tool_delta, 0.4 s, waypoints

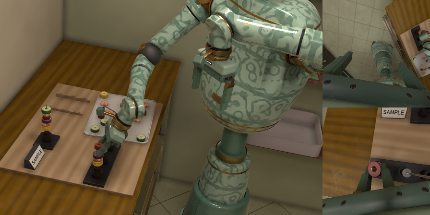R -90 1109 1409, -49 86 -9, -17 0 99, 22. L 217 694 1172, 0 100 0, -59 0 81, 110. Base. Camera 1254, 6 54 84, 99 -12 0

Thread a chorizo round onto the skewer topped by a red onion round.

R500501501499499499526 L501500500 B500500500
